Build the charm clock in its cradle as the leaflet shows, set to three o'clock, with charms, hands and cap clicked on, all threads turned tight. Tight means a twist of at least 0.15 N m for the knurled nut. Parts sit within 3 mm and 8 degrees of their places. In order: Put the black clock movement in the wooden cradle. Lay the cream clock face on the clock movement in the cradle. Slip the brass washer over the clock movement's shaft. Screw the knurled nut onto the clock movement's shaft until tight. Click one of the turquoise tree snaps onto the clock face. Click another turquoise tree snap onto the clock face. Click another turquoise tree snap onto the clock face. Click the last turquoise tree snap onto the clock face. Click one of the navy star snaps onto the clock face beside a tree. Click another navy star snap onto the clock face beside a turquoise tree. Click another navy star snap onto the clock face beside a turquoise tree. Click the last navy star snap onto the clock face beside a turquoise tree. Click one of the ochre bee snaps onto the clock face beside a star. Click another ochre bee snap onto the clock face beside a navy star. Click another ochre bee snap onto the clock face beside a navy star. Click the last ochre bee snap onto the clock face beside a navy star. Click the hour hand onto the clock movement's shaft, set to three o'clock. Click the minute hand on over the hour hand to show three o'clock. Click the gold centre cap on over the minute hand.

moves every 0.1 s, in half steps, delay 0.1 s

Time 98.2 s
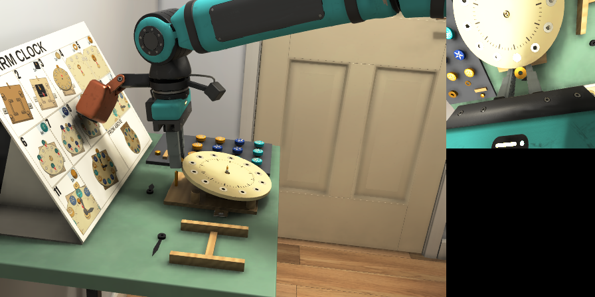C523 R481592461510599499488500401022

R500520498501500513500
R500522498501500513500
R500520500501500513500
R500520500502500511500
R500516498502500509500
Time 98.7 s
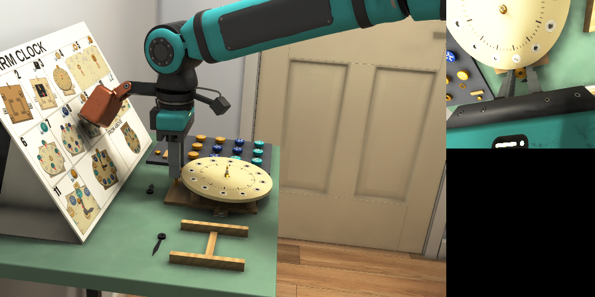C523 R481597461502600499488500401022

R500510498
hold
hold
hold
R502498499500500500510
R502498499500500500507
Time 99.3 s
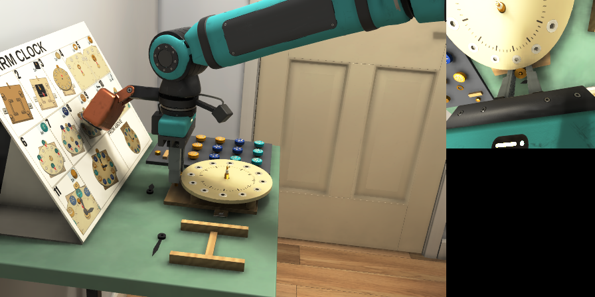C523 R481599461500600500488500401022

hold
hold
R500488498
R500472498
R501454513500488502500
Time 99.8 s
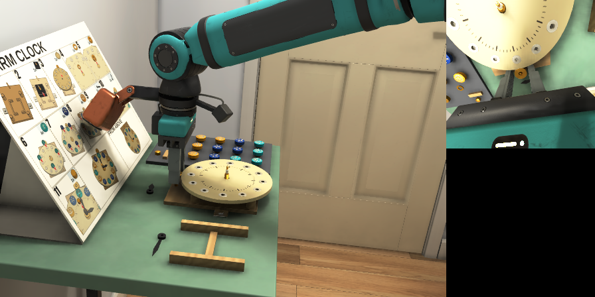C523 R481598461500600500488500401029

R502442535500468500500
R501444564500444500500
R500458584502426500500
R499478597500416500500
R500494601500414500500
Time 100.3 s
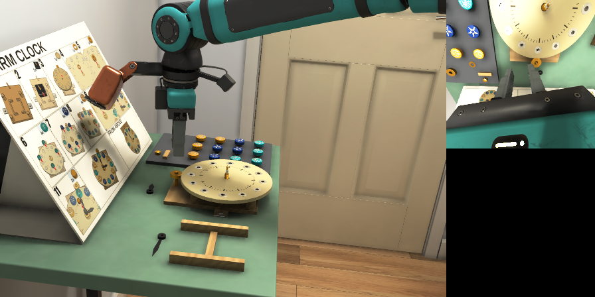C523 R481588474499600500527500404029

R500510603500412498500
R500522601502412499500
R500532593502416499500
R500538578502422500500
R499538562502438500500
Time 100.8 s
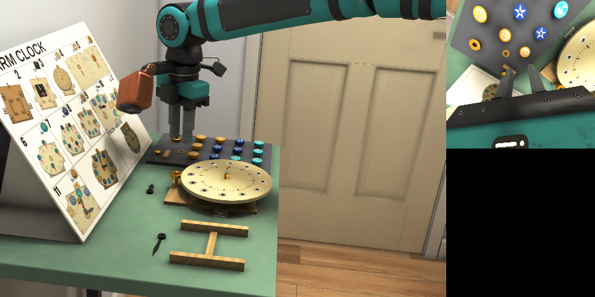C523 R480593495500600500579500439029

R500536541502458500500
R502526525500478500500
hold
R501502502500498500500
hold
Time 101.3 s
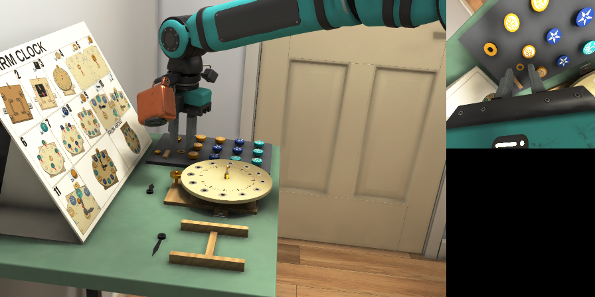C523 R480599501500600499590500456029

hold
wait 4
R501496496
hold
hold
hold
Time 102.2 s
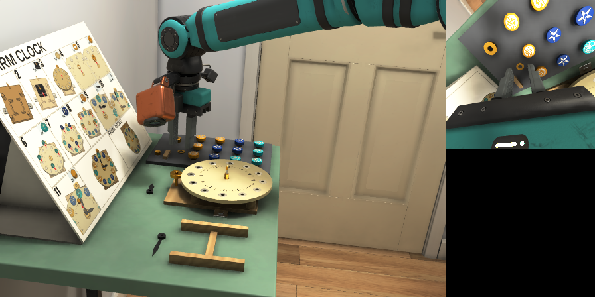C523 R480599501500600500590500455029

hold
R502504500500500500497
R501512502
R501520502
R502520500
R503512497
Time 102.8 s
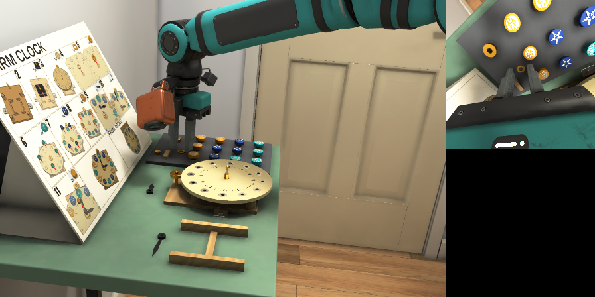C523 R480602501500600500590500455026

R503504497
hold
hold
R500498498500500500497
hold
R500498498500500500497
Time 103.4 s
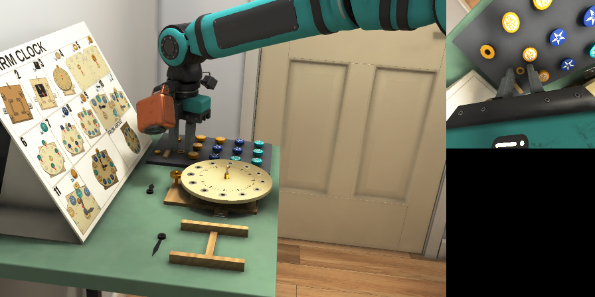C523 R480603501500600500590500455023

hold
R502498499500500500497
hold
R502498499500500500497
hold
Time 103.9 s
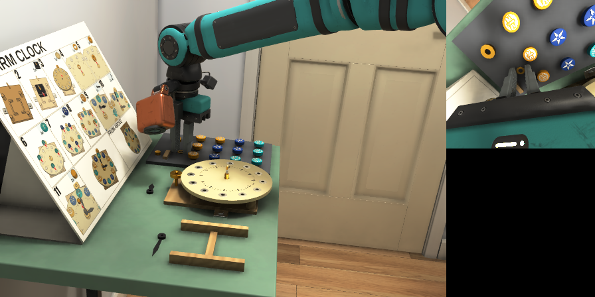C523 R480603501500600500590500455014

R502498499500500500497
hold
R500494498
R500482498
R503466495
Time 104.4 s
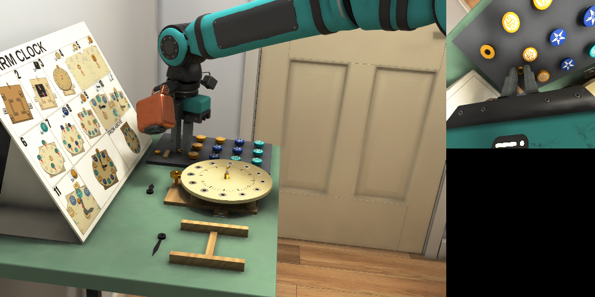C523 R480603501500600500590500455014

R516454475502500500497
R531446450
R542448428500500500497
R532464444500500500500
hold
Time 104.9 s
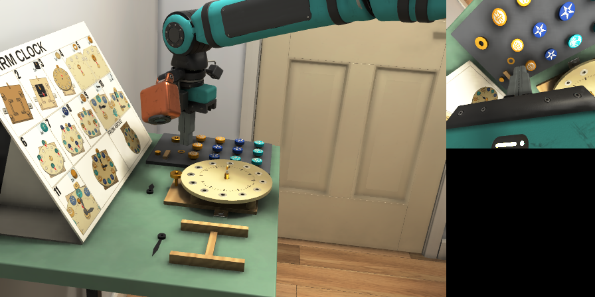C523 R485593493500600500590500455000

R504496493
hold
hold
R496492509500496500526
R488492524500490500500
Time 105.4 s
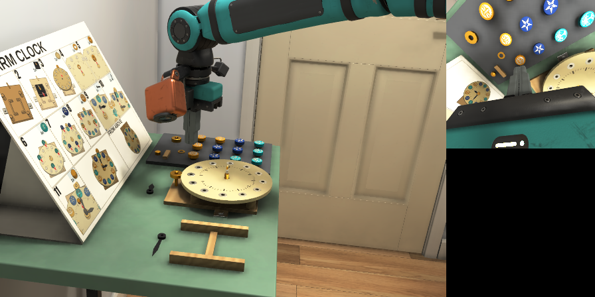C523 R486592491500600500590500455000

R477508542500482500500
R474528549500476500500
R477538544500476500500
R484534533500480502500
R492518517
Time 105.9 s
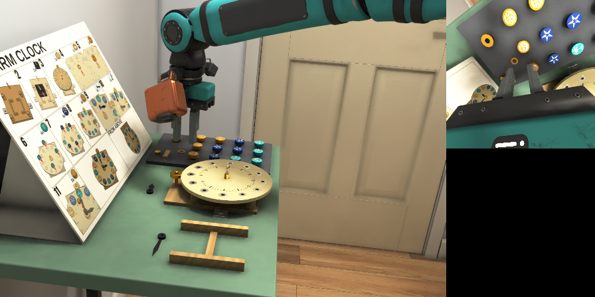C523 R481597500501600500595499468026

hold
R500500500
hold
hold
R500504498
R500512498502500499500
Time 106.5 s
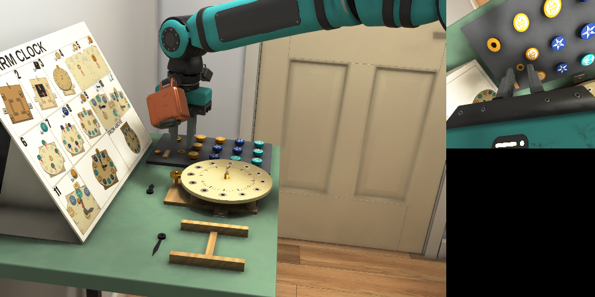C523 R480599501500600500596500472026

R500518498
R502520499
R502514499
hold
hold
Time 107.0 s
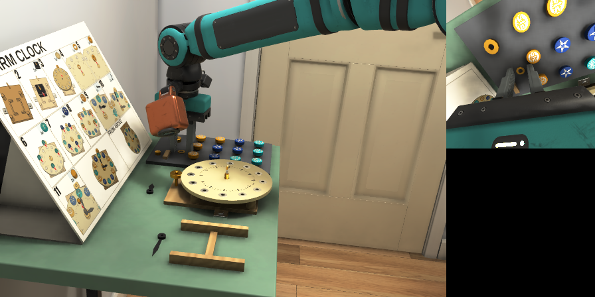C523 R480603501500600501596500472026

R502498499500500500497
hold
R502500499500500500497
hold
R500498498500500500497
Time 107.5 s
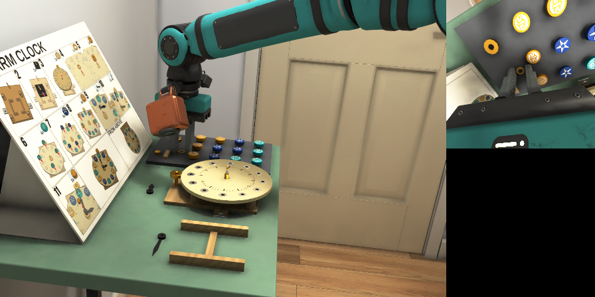C523 R480603501500600500596500472020

hold
R500498498500500500497
hold
R502498499500500500497
hold
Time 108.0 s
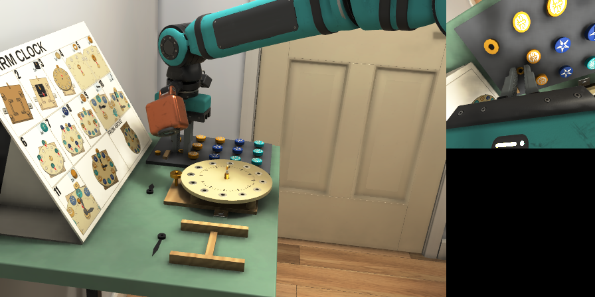C523 R480603501500600500596500472014

hold
hold
R502496499500500500496
R502494499500500500509
R502490499
R500484498
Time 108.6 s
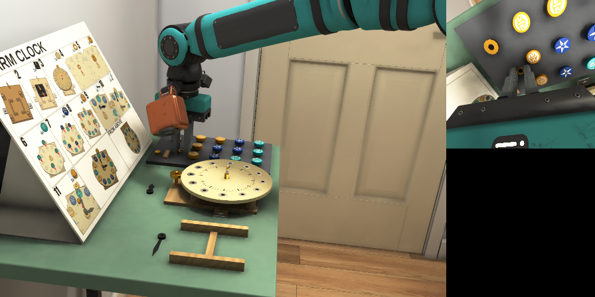C523 R480603501500600500596500472014

hold
R500490498
hold
hold
R505484495
R509470488
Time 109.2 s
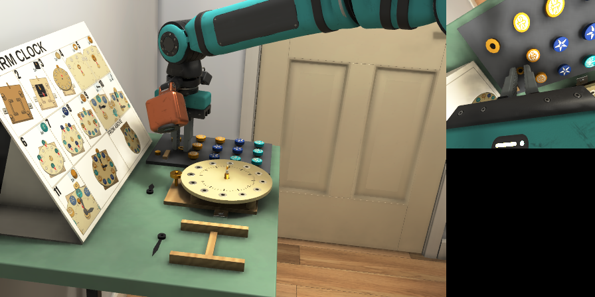C523 R480601501500600500596500472014

R521456466
R533452442
R547452415
R558450397
R567454387
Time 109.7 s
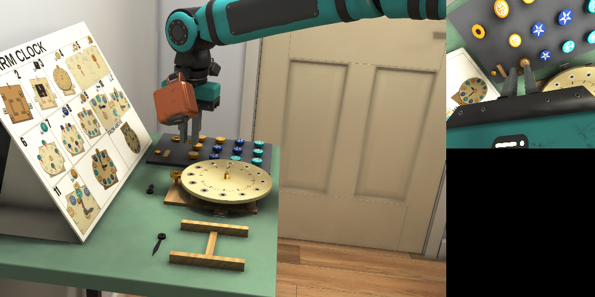C523 R487592489500600500596500472014

R568460383500500500500
R564468388
R558478397
R550488413
R542498430
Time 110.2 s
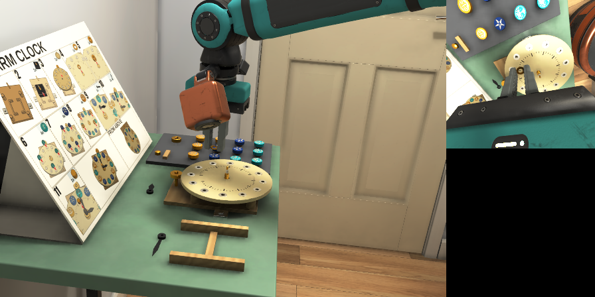C523 R500586466500600501596500472014

R532506446
R522510462
R514508477
hold
hold
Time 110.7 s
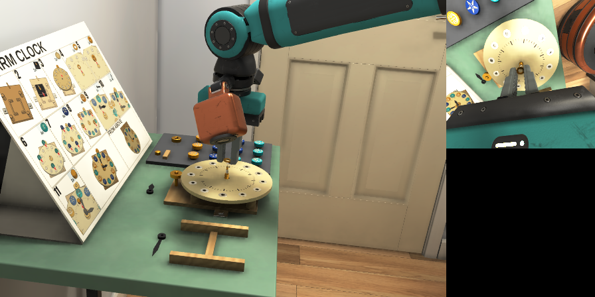C523 R504588459500600500596500472014

hold
R500500498
R500506498
R500512498
R502518499
R502520499
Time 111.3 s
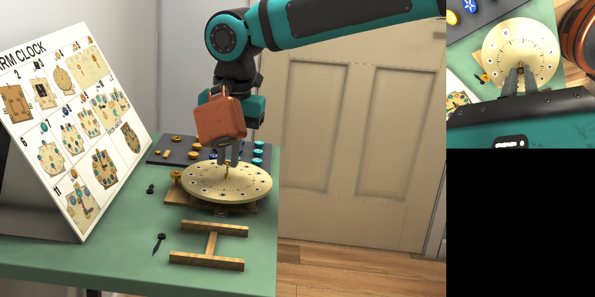C523 R504590458500600500596500472014

R502520499
R500516498
R502510499
R502508499
R502506499
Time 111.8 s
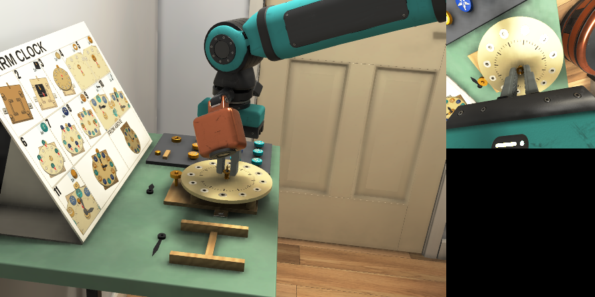C523 R504593458500600500596500472014

hold
hold
hold
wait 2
R502502499
R502506499
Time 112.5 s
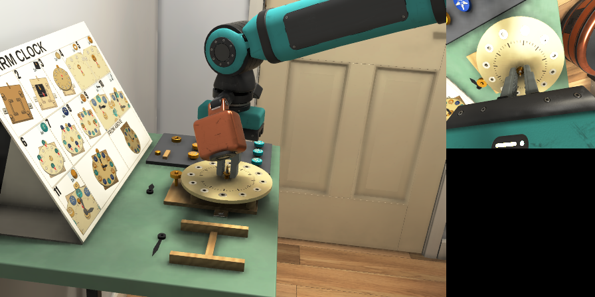C523 R504594458500600500596500472014

R502508499
R500506498
hold
hold
hold
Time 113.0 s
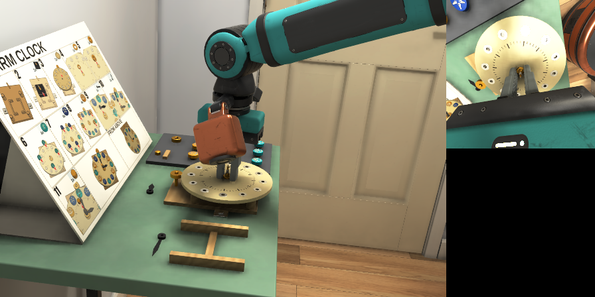C523 R504596458500600500596500472014

R502498499500500500517
hold
hold
hold
R502494500
R503484503
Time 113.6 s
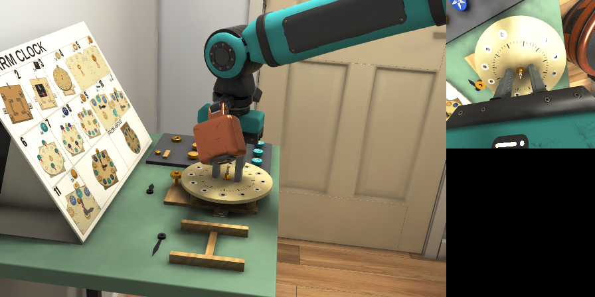C523 R504596458500600500596500472031

R505472514502498500500
R505468540502488500500
R499470572500476500500
R483482605500460500500
R468490624500450500500
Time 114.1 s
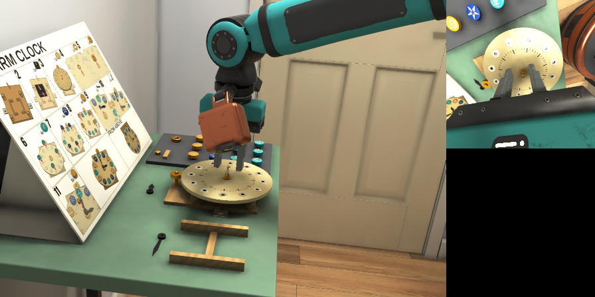C523 R505591466500600500598500480031

R453500635500442500500
R442506636500442500500
R435512632502440499500
R430516627502442500500
R429518613502446500500
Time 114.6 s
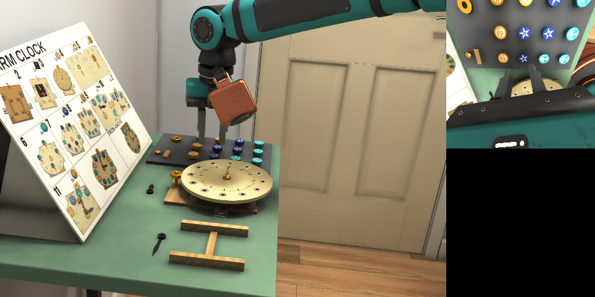C523 R493592495500600500598500522031

R430520600502452500500
R437518579502458500500
R446516563502466500500
R457514543502478500500
R468510529
